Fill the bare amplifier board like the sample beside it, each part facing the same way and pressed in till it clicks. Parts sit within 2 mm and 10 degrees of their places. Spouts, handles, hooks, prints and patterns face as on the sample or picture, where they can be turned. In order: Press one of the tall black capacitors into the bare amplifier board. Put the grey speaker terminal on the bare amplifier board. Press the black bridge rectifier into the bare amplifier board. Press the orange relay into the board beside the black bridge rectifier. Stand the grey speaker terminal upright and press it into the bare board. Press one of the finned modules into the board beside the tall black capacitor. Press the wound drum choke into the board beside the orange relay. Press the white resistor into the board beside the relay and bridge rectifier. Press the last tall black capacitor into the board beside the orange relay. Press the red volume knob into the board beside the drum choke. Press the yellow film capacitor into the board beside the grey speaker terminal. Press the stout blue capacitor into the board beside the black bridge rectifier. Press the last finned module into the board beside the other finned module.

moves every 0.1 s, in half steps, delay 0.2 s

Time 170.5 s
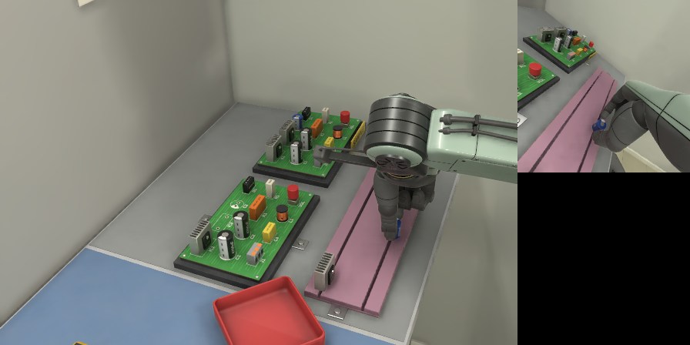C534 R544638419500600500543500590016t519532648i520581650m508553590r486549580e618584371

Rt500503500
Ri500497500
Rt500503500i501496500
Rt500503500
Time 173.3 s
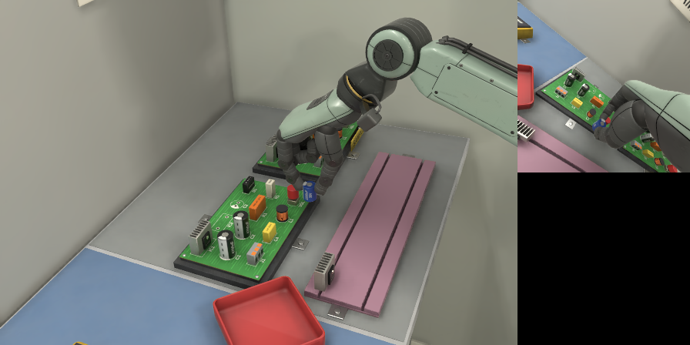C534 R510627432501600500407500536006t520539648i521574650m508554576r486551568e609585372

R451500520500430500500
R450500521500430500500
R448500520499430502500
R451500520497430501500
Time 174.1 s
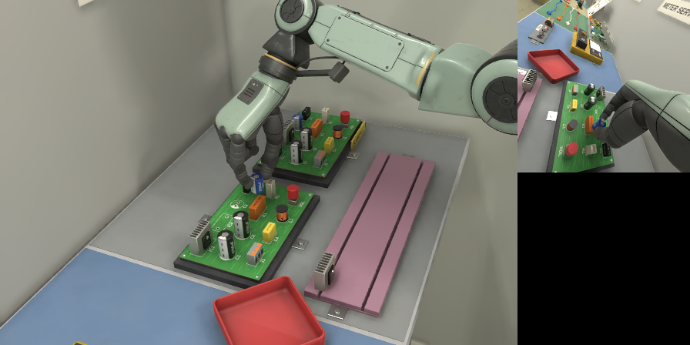C534 R489627440500600500422500438006t520539648i521574650m508554576r486551568e575575403

R472506511500456500500
R479514508502466501500
R485524505502476501500
R492524502500486500500
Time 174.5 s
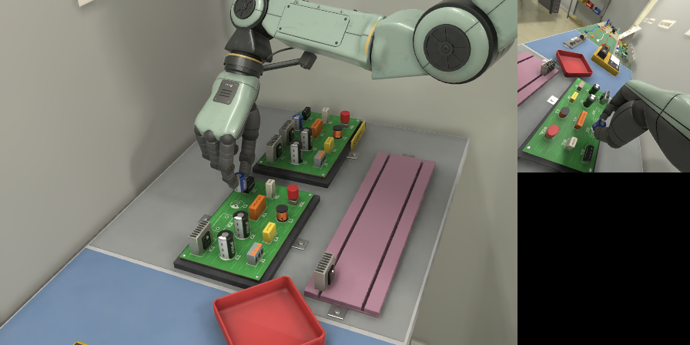C534 R482628442500600500449500414006t520539648i521574650m508554576r486551568e559563415

R497516501
hold
hold
R500500500
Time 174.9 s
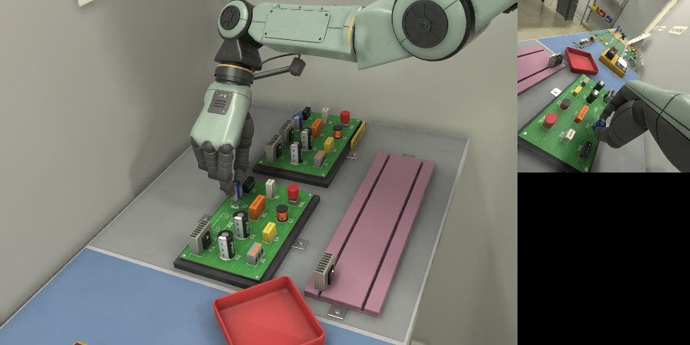C534 R480633443500600500457500410006t520539648i521574650m508554576r486551568e553557419

hold
hold
hold
hold
R500502500500504500500t501514496i502487496r500501499
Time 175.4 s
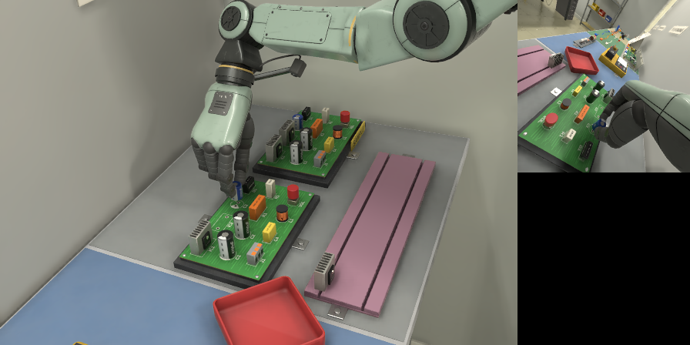C534 R480633443500600500457500410006t520539648i521574650m508554576r486551568e553557419

R500504500500508500500t502516495i503484495
R500506500500508500500t502517495
R500508500500506500500i503483495
R500508500
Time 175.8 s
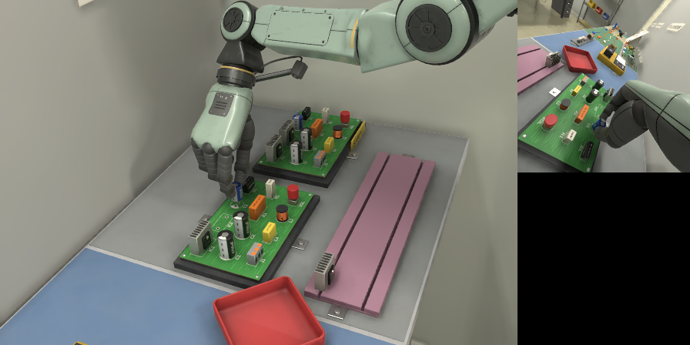C534 R480633443500600500453500412006t520539648i521573650m508554576r486552567e554558418

R500510500
R500510500
R500510500
R501512498
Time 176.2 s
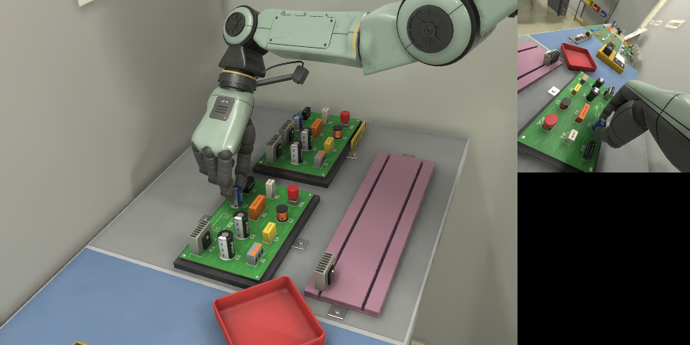C534 R480635443500600500452500412006t520539648i522574650m508554576r486552567e554558418

R501516498
R503518499
R503516499
hold
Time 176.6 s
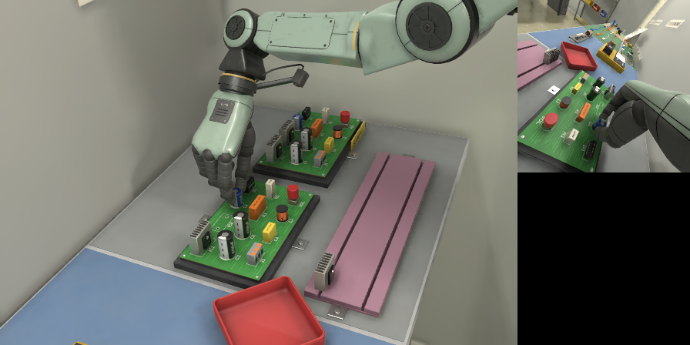C534 R480637443500600500452500413005t520539648i522573650m508554576r486552567e554557419

hold
R501510498
R501504498t502516496i502485495
R501500498
R501496498
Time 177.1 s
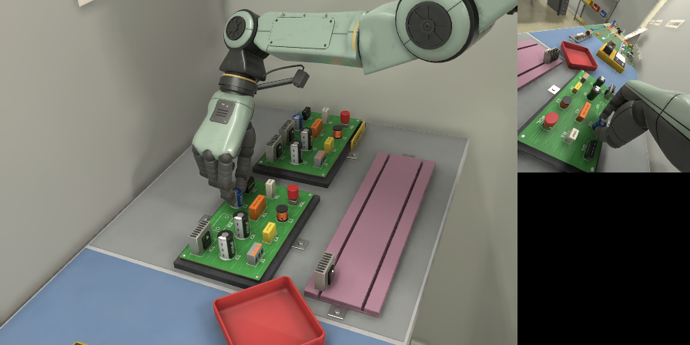C534 R480637443500600500452500413005t520539648i522573650m508554576r486552567e554557419

Rt502515495
hold
hold
R500500500t501508498i501493498
R500502500t500500501i500500501
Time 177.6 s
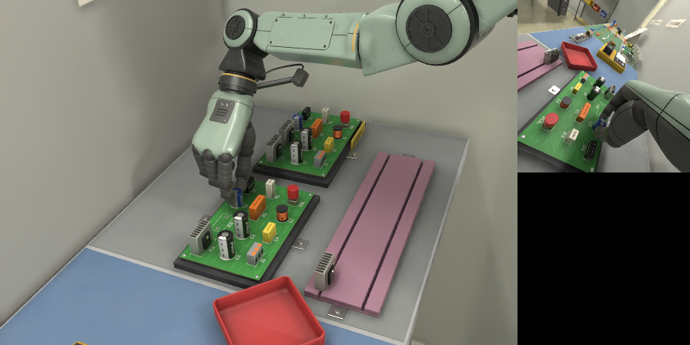C534 R480636443500600500452500412006t520539649i522573650m508554576r486552567e554558418

Ri500501500
R500498500t500499500
R500492500i500501499
R501482498t500499499
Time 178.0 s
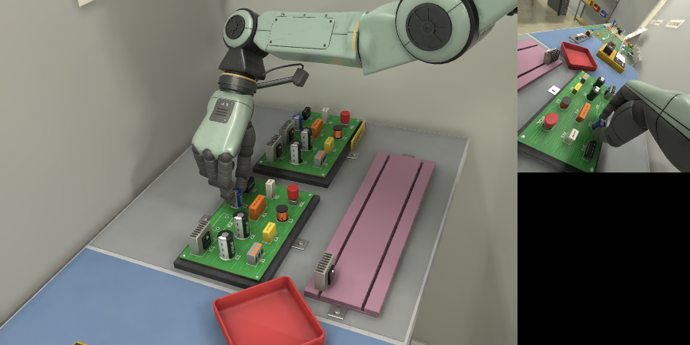C534 R480636443500600500452500412008t520537650i521575651m508554576r486552567e554557419

R503462495t500497499i499503499
R510450487i499502500m500499502r500499502
R523458469t500498500m500501505r500498506
R534472450m500499508
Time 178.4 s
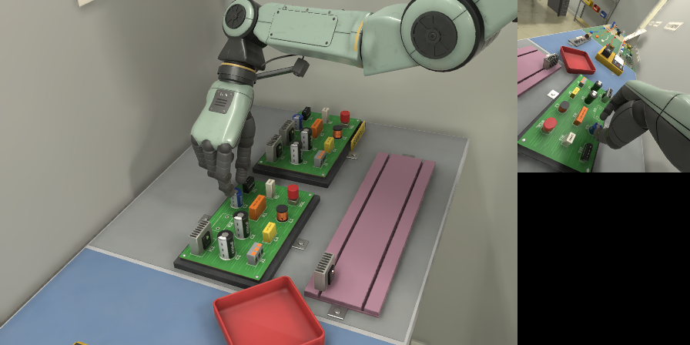C534 R481630442500600500452500412011t520535648i521577650m508554576r486552567e556560417

R547486433498498499500m500499504r500499506
R554496421m500497506r500499506
R561502413500498500500m500500506r500499506
R566502404m500500506
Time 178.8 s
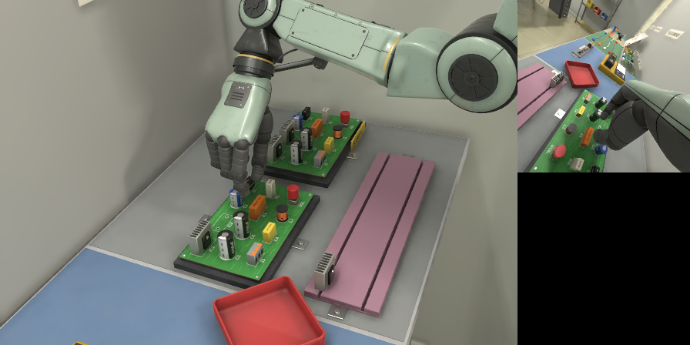C534 R489624430500600500452500412012t520534649i521578650m508553583r486550574e565569408

R568502401498498499500m500500503
R569502404m500500502r500500501
R560502415498498499500
R548502431498496499500
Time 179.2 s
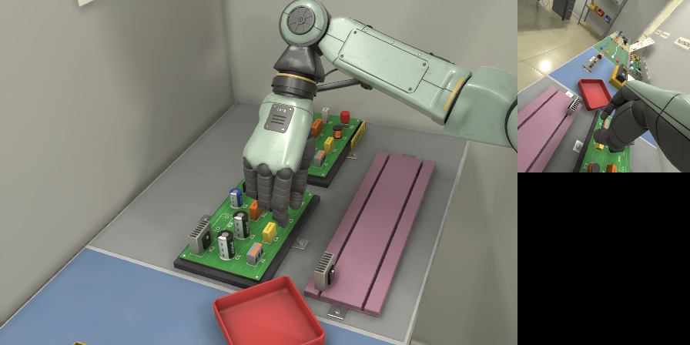C534 R504624410499600501453500412012t520534649i521578650m508552589r486549579e582580392

R532504454
R517504475
R506502490
R501500498
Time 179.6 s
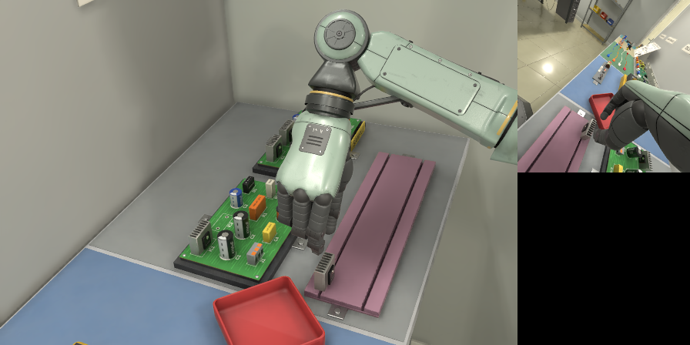C534 R514625397499600501455500411012t520534649i521578650m508552590r486549579e594584382

hold
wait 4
Rt500498500i500502500
Rt500494500i499506500
Rt500491500i499509500
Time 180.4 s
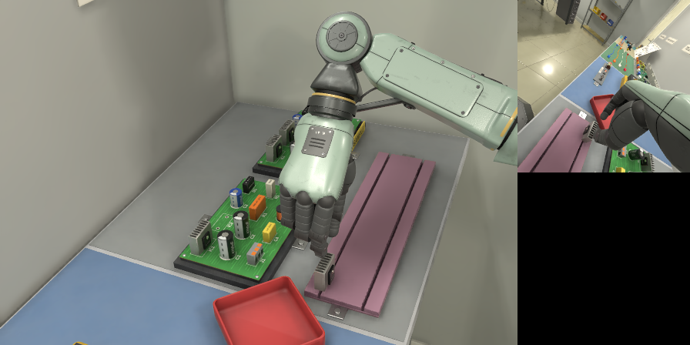C534 R514625396499600500455500411012t520534649i521578650m508552590r486549579e595584381

Rt500489500i499511500
Rt500490500i499510500
hold
hold
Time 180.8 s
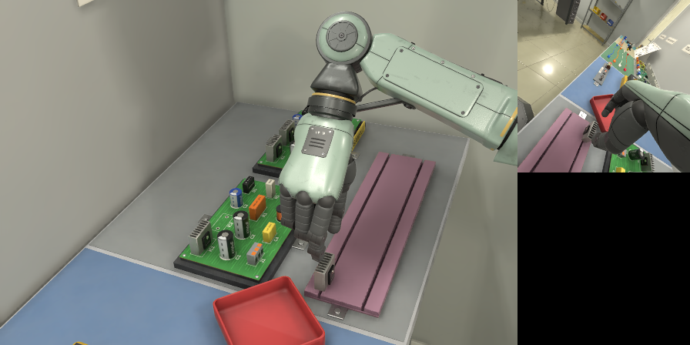C534 R514625396499600500455500411027t519524649i520588650m508552590r486549579e595584381

Rt500499500
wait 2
R500504500
R498514499
R498522499500498500500
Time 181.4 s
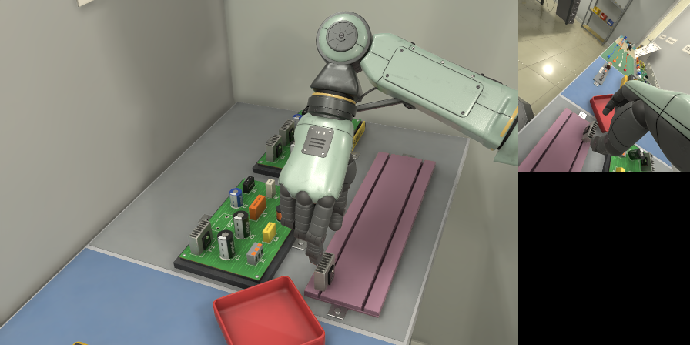C534 R514625396499600500455500411034t519519649i519593650m508552590r486549579e595584381

R500530500
R500536500
R500534500
R500528500500500500500
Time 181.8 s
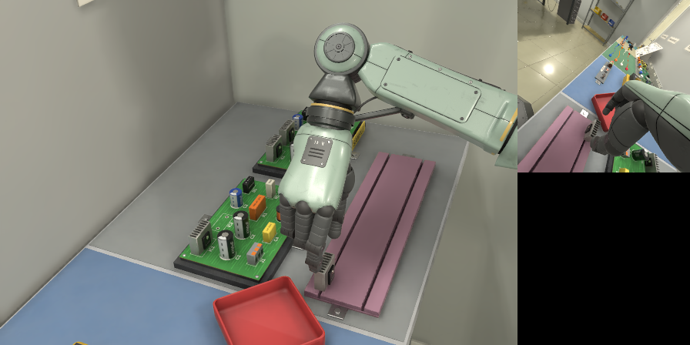C534 R514630396500600500456500410034t519519649i519593650m508552590r486549579e595584381

R500518500
R500508500
hold
hold
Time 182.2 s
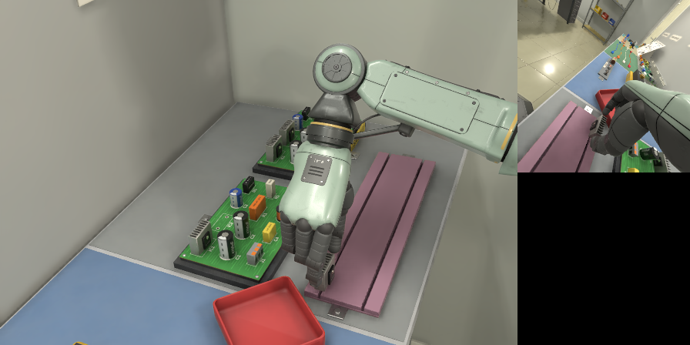C534 R514636396500600500456500410034t519519649i519593650m508552590r486549579e596584381

Rt500501500i500499500
Rt500504500i500496500
Rt500505500i500494500
Rt500505500i500494500
Rt500504500i500494500
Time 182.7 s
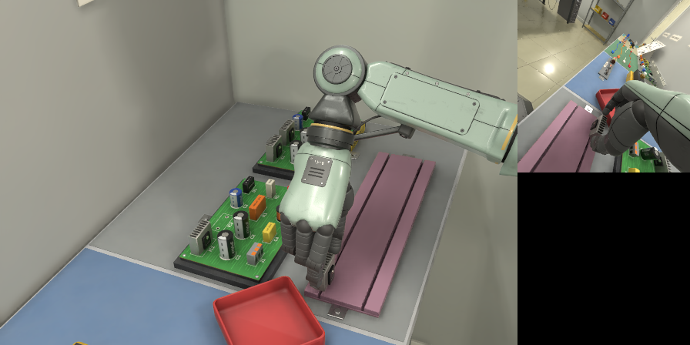C534 R514636396500600500456500410033t519520649i519592650m508552590r486549579e596584380

Rt500504500i501494500
Rt500504500i501494500
Rt500502499i500496499
Rt501507499i501492498m500500497r500500498
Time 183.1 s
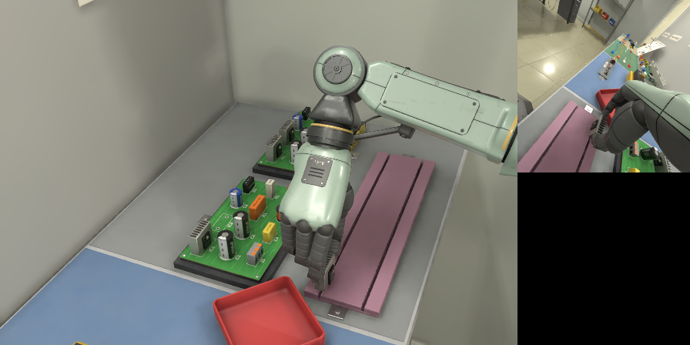C534 R514636396500600500456500410025t520525649i520586650m508552590r486549579e596584380

Rt501512498i501488497m500499496r500500496
Rt501513498
R500496500t501514497i502488497m500500496r500500497
R499488502m500500496r500500497
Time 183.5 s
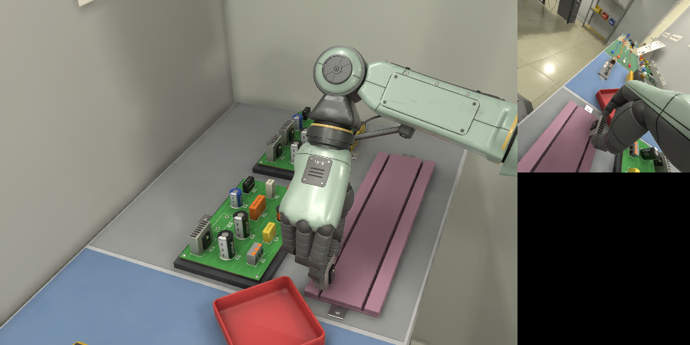C534 R514636396500600500456500410023t520525649i520583650m508552587r486549578e596584380

R493470508m500500496r500500497
R483448518t501513498m500500496r500501497
R462436533i501487498m500500496r500501497
R442434551
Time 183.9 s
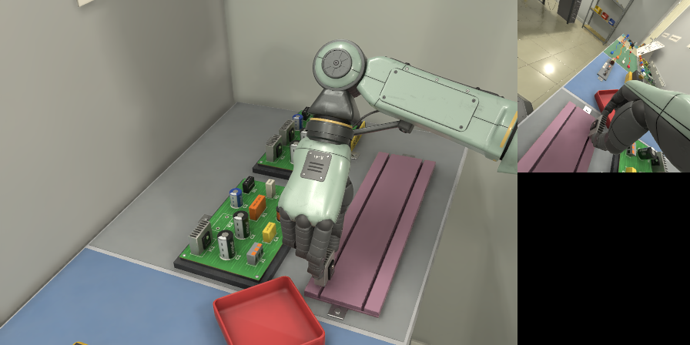C534 R514633397500600500456500410022t520526648i520584650m508552583r486549573e595584381

R427448568m500501497r500501497
R417470576
R417490576500498500500
R422498572i502487497m500501498r500501498
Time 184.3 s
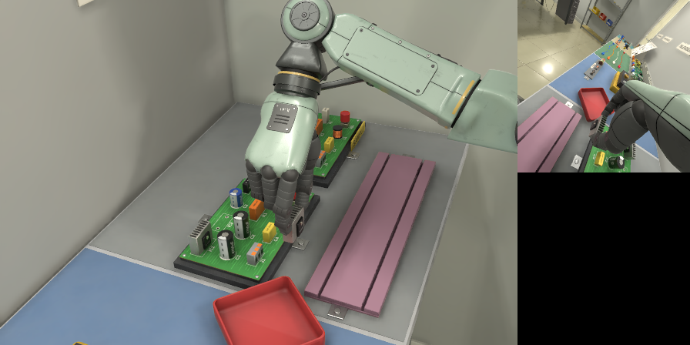C534 R501620407500600500456500410022t520526649i520584650m508552579r486550570e581580391

R429508565
R439522555502500501500
R450534545
R464542532
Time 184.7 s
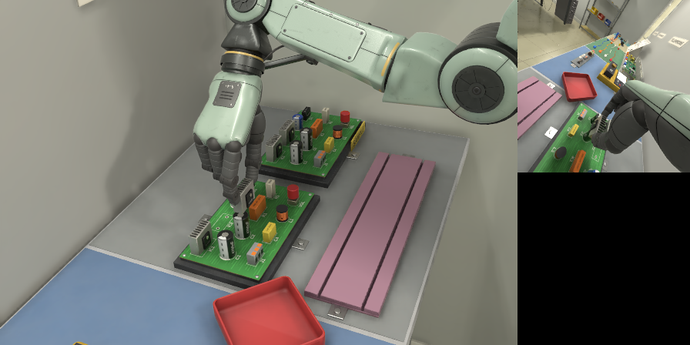C534 R483619423500600499457500410023t520526649i520584650m508553576r486551568e562569405

R479546520
R490536508
R499520502
R500508500
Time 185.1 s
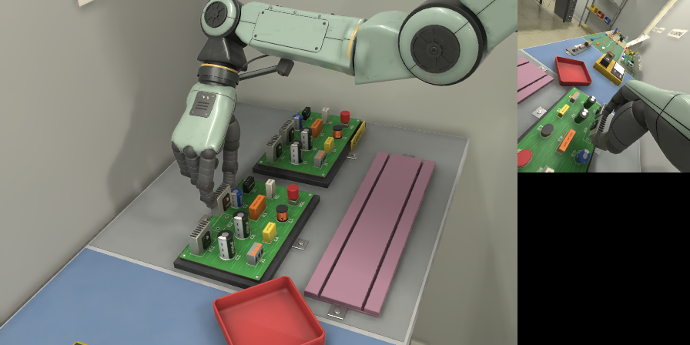C534 R475628430501600499457500410023t520526649i520583650m508554576r486551567e553561412

hold
hold
hold
hold
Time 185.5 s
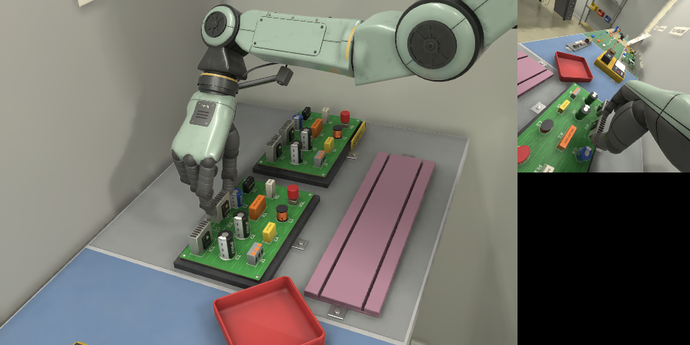C534 R474630431500600500457500410023t520526649i520583650m508554576r486551567e553560412

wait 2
R500502500t501516497i502485497
R498504499t502524494i503477493
R498504499i504476493
R499506497t502526494i504475493
R501510498
